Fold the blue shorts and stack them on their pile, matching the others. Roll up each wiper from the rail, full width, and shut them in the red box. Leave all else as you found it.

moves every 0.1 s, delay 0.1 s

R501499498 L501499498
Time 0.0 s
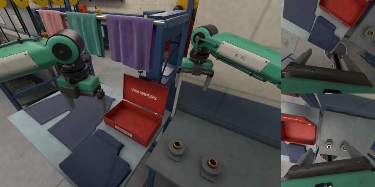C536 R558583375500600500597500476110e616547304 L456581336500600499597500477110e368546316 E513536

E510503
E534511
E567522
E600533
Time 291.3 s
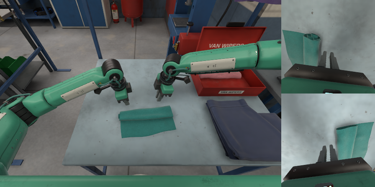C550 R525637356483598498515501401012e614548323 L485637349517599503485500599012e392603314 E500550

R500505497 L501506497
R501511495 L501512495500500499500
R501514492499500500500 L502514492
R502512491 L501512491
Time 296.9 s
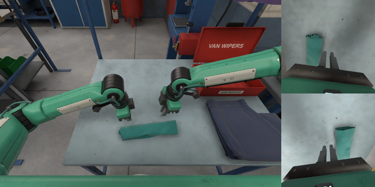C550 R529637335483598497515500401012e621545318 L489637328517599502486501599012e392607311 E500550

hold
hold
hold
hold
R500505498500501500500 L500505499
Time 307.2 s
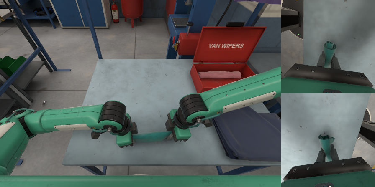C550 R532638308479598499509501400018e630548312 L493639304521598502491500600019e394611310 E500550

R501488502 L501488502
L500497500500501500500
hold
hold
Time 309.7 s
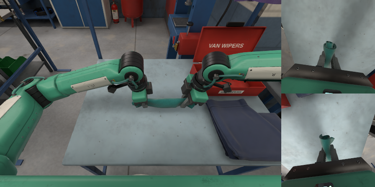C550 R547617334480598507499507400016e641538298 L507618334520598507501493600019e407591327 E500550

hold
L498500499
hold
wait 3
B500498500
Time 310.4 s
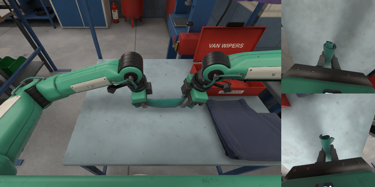C550 R547617334480598507499507400016e641538298 L506618334520598507501493600019e407592327 E500550

B500491500
B500481500
B500470500
B501460500
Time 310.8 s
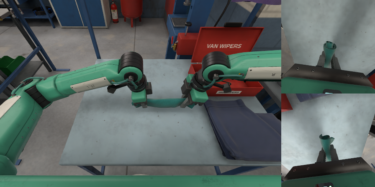C550 R547617334480598507500507400016e642538298 L507618334521598507501493600019e408592327 E500550

B501452499
L501499499 B501445499
B501439499
B501435500
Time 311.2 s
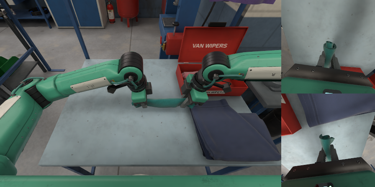C550 R547617334480598507499507400016e642538298 L507618334521598507501493600019e407591327 E500550

B500432499
B501430499
B501430499
B501432499
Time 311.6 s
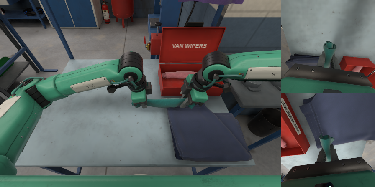C550 R547617334480598507500507400016e641538298 L506618334520598507501493600019e407591327 E500550

B501436499
B501441500
L498499499 B500447500
B500455499
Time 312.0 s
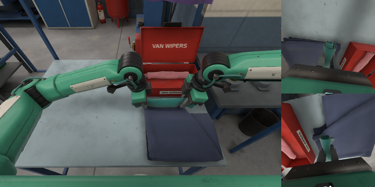C550 R546617334479598507499507400016e640538298 L506618334520598507501493600019e406591327 E500550

B501464499
B501473500
B500483500
hold
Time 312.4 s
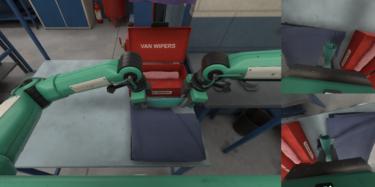C550 R546617334479598507500507400016e640538298 L506618334520598507501493600019e406591326 E500550

hold
hold
hold
hold
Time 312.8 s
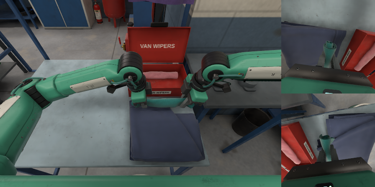C550 R547617334480598507500507400016e642538298 L507618334520598507501493600019e407591327 E500550

hold
hold
hold
R499499507 L499499507
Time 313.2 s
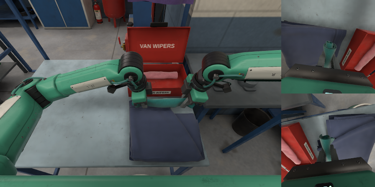C550 R547617334480598507499507400016e641538298 L506618334520598507501493600019e407591327 E500550

R500499517501500500500 L500499517501500500500
R500499528 L500499528
R499499535502500500500 L500499535502500500500
R499499539502500500500e488500514 L499500538502500499500
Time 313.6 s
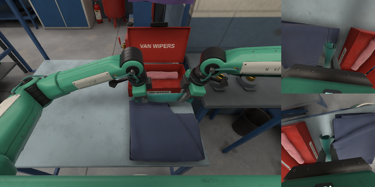C550 R547617345480598508500508400016e639539301 L507618345520598508501492600019e408590328 E500550

R499498539502500500500e487499514 L499500538502500499500
R499498538503500500500e487501514 L499499538503500499500
R499498538e487502514 L500499539
R500499539502500500500e486504515 L500500539502499500500
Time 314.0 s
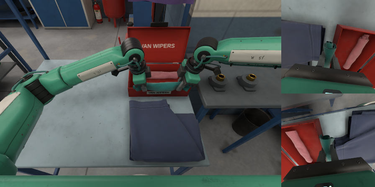C550 R547617362480597511500511401016e634539306 L507618361521597511501489599019e410587329 E500550

R500500540e483505517 L500501539
R500503541e481505518 L499502541
R499504541 L500504541
R499508535 L500508535
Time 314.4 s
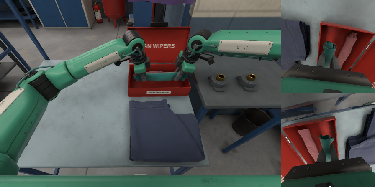C550 R548618380480597511500511401016e626541313 L508620379521597511500489599019e415585331 E500550

R499512528 L499512528
R499523521499500500500 L499522521499500500500
R499532515498500500500 L499533515498500500500
R499538508498500500500 L500539508498500500500
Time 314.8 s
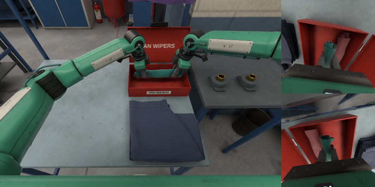C550 R548628390480597509500509400016e620548319 L507629389521597509500491600019e420587332 E500550

R500537503498500500500 L500537503498500500500
R500530500e491517507 L499530500
R499521499e493511505 L499522499
R499511499500500500500e495506503 L499511499500500499500
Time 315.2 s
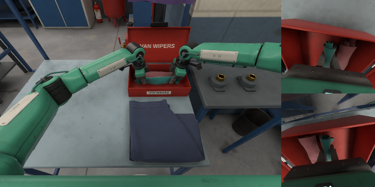C550 R548642391479598507500507400016e617555321 L507643390520598507500493600020e422592330 E500550

hold
hold
hold
hold
R500500499500500500524 L500500499500500500521
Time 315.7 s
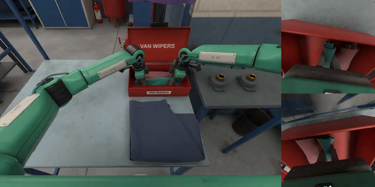C550 R548642391479598507500507400016e617555322 L507644390521598507500493600020e422593330 E500550

hold
L500500498
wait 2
R499498499
hold
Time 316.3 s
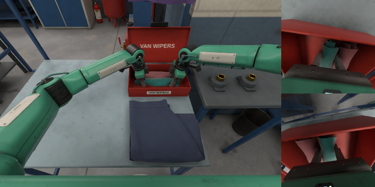C550 R548642391479598507500507400040e617555322 L507644390521598507500493600040e422593330 E500550

hold
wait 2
R500491498 L500492497
R501481498 L499483496
R503470497 L498471496501500500500
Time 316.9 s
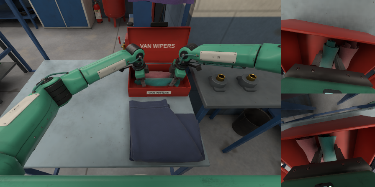C550 R548639390479598507500507400040e618553321 L507641389521598507500493600041e421591330 E500550

R503464495501501500500 L497464495502500501500
R502461493502501500500 L496461493502500501500
R502463490503500500500 L494462490503500500500
R501468483503500500500 L492467483503500500500e486492499
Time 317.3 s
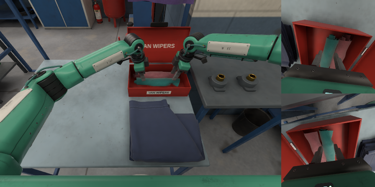C550 R549624388479597510499510401040e623546317 L506626387520597510500490599041e417585332 E500550

R500472476503500499500 L490473475503500500500e484497497
R499478469502500499500 L490479469502500500500
R500484466502500500500e515489485 L490484466502500500500
R500489464e514490485 L490489464
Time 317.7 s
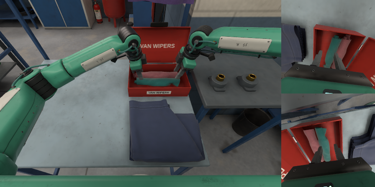C550 R549615377480597514499514401040e630540310 L502616376520597514500486599041e409584330 E500550

R501492464 L490493464
R501495469 L490496469
R501497477 L492498477
R500499487 L496500487
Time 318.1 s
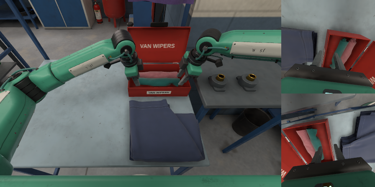C550 R550612364479597514499514401040e635538304 L498614363520597514500485599041e402585327 E500550

hold
hold
hold
hold
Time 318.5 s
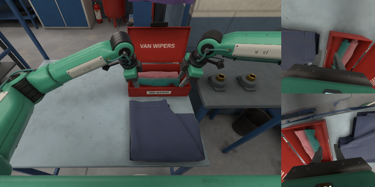C550 R550612363479597514499514401040e636538304 L498614362520597514500486599041e402585327 E500550

hold
L500498499
hold
hold
R499499499
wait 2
E500491
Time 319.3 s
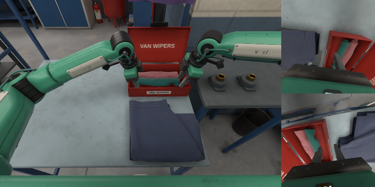C550 R550612363479597514499514401040e636538304 L498614362520597514500486599041e402585327 E500550

E500468
E500441
E500424
E500430
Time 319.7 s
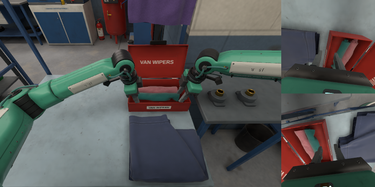C539 R549616361479597514499514401040e635541302 L498617360520597514500486599041e402588325 E500539

E500454
hold
hold
hold
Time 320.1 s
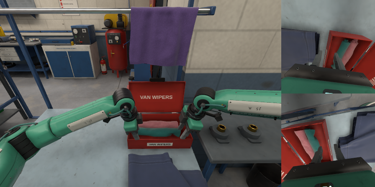C530 R549619360479597514500514401040e635544301 L498620359520597514499486599041e401591323 E500530

hold
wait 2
R498498498498503501490 L500498496498498499489
R497496497496506502500 L500497494495495497500
R496494495493510504500 L500496491493492496500
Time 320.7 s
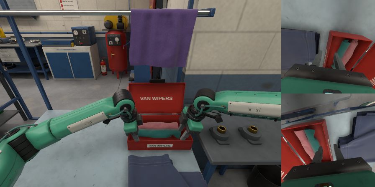C530 R549618360478597512497512401030e635544301 L498620358521597512497488599030e401591323 E500530

R496493494491514506500 L499494489491490495500
R495492494491516506500 L500493488490490495500
R495492494491515506500 L500493488490490495500
R495491495490515506500 L500492489490489495500
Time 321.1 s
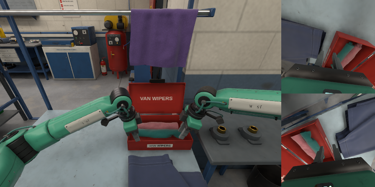C530 R547616358473596505476499403030e636545301 L498618354526596503483501599030e400594322 E500530

R496491495490515506500e501499499 L500492489490489495500
R496491495491515506500 L501491490490489495500
R496490495491515506500 L501491490490490494500
R496490496490516507500 L500490490490490494500
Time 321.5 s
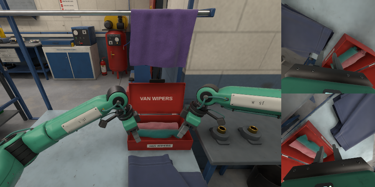C530 R546613356464593499456482412030e637545299 L498615350533594494468517593030e399596321 E500530

R496490496490516507500 L500490491489489495500
R496489496490515506500 L500489492489489495500
R496489497490515506500 L500489493490489495500
R497488498491515506500 L499489494490489495500
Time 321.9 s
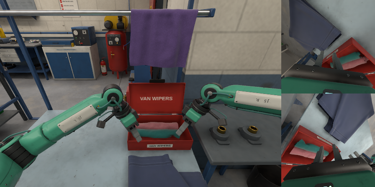C530 R544608355455589495440466428030e639546298 L499610347542589486456534583030e398598319 E500530

R497488498491515506500 L500488495490489495500
R497488498490515506500e502499497 L500488496490490495500
R497488498489514506500e502498497 L500488496489490495500
R498488498488513506500 L500487497487489495500
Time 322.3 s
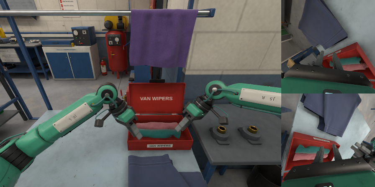C530 R543604355446584494430451448030e641545295 L499606345551584480446549569030e396599318 E500530

R498487498487512506500 L500486497486488496500
R499487498486512505500 L500485497486488497500
R499486498486512505500 L500485497486489497500
R498485499486512506500 L499484498485489496500
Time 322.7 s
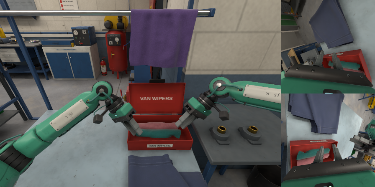C530 R543599354437577489427437473030e642546294 L499600344559576474439564547030e395600317 E500530

R498485499487512506500 L499483498485488496500
R499484499487511505500 L499482498486488497500
R500483499486511505500 L499481497486489497500
R500483499486512506500 L499481497485489496500
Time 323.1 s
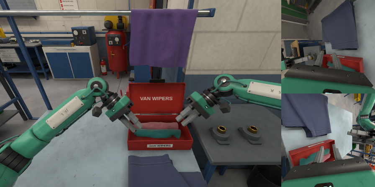C530 R542592354429569486430428499030e643546292 L499593344568567469436574521030e394600316 E500530

R499484500486512506500 L500481498485489496500
R499483500486512506500 L499481498486489496500e499505497
R500483500486512505500 L499481499486488496500
R500483500487512505500 L498481499485488497500
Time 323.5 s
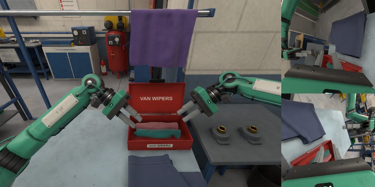C530 R543586355421559486439425526030e645547290 L499585344576556468439579494030e392602314 E500530

R500483501487511506500e502497496 L498481499485489497500
R500483500486511506500 L498481499485489496500
R501483500486510506500 L498482500485489496500
R501483500486508506500 L498482500485490496500
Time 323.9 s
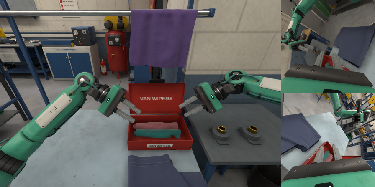C530 R543579355414550489452428550030e647546287 L499578344584546471446577467030e390602313 E500530

R502482500485506506500 L497482500484492496500
R502482500485505506500 L496482501483492495500
R503483500485505506500 L495482503483492495500
R504482500485505506500 L494481504484492496500
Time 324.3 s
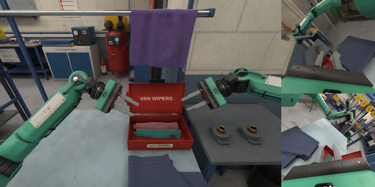C530 R544572356409539487464437569030e648546286 L498570345590534473456569442030e387602311 E500530

R505482501485505506500 L494480505484492496500
R505481501486505507500 L493481506483492495500
R506481501486505507500 L493482507483492495500
R507481501485505506500 L492481508483492496500
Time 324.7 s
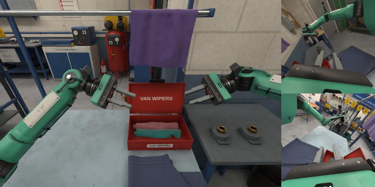C530 R546564357405527487475451584030e649547284 L495563348595522477468554422030e385602310 E500530

R507481502485505506500 L492481508484492496500
R507481502485505506500 L491481509484492495500
R508481502485505506500 L490482510483492495500
R509481502485506507500e503498494 L490481510483492496500
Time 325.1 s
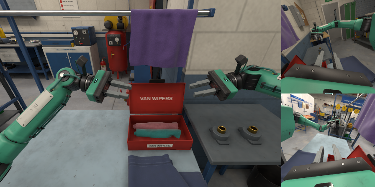C530 R550557358402516490485470594030e650547282 L492555352598511484481535408030e381600308 E500530

R509481503485506507500 L490481511483492496500
R509480502486505506500 L489481511484492495500e494497497
R510482503486505506500 L489483511484492495500e494497497
R508485503488504505500 L491486509487493497500e494495497
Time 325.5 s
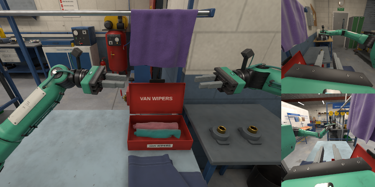C530 R554549360400505496495490599030e652547279 L488547357600503494494512401030e378597306 E500530

R506488501492503504500 L494489506490495498500
R502493500496501502500 L496494503
L498498500
R499499499500500500500
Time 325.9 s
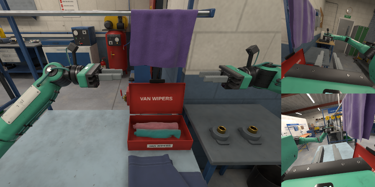C530 R556545361400500499499500600030e652547278 L486544360600500500500500400030e376596306 E500530

hold
R500499499 L500499500
R499499505 L500499505
R499499513 L499499513
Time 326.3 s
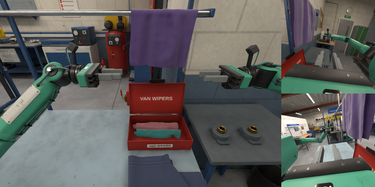C530 R556545361400500499499500600030e652547278 L486544361600500500500500400030e377596307 E500530

R499499522 L499500522
R499499529 L499499529
R499500532 L500499532
R499499532500501500500 L500498532
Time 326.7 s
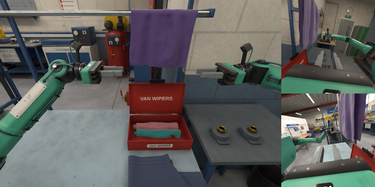C530 R556545372400500499499500600030e647546287 L486544371600500500500500400030e383594312 E500530

R499499531 L500498531500499499500
R499498529e479496527 L499498530
R499499524 L499499525
R499499518 L499499518
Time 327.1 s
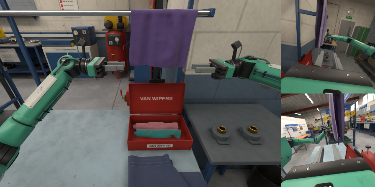C530 R556545385400500499499500600030e639544297 L486544385600499500500500400030e390591317 E500530

R499499509 L500499508
hold
hold
hold
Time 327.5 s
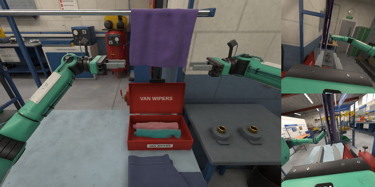C530 R556545389400500500500500600030e638545299 L486544388600499501501500400030e391591318 E500530

hold
hold
R497499499 L501500499
R494500499 L504500498
R490500499 L508500498500500501500
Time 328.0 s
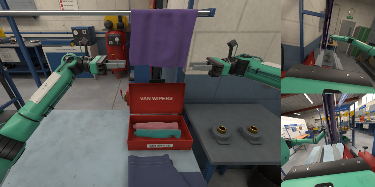C530 R556545389400500500500500600030e637545299 L486544388600499501501500400030e391591318 E500530

R488500500 L510500498
R487499500501500501500 L511500498
R487499500 L511500499
R487499500500500500500 L512499499
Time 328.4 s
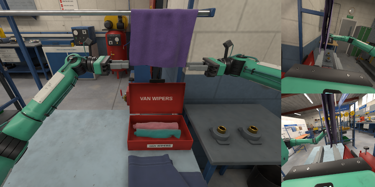C530 R551546389400499500500500600030e636545301 L491545388600500501501500400030e393590319 E500530

R487499500 L512499499
R489499500 L510499499
R492499500 L506499499
L503499499
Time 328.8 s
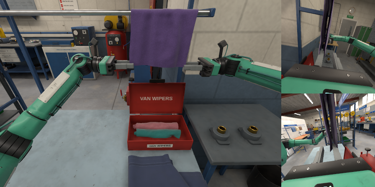C530 R546546390400500500500500600030e634545302 L496544388600500501501500400030e396590321 E500530

hold
hold
hold
hold
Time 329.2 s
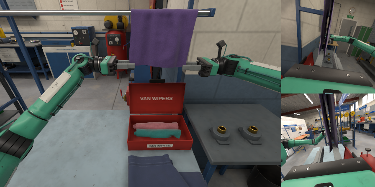C530 R546546390400500500500500600030e634545302 L496544388600500501501500400030e396590321 E500530

hold
R499499498
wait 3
R499499498500500500470 L499499498499500500470
hold
hold
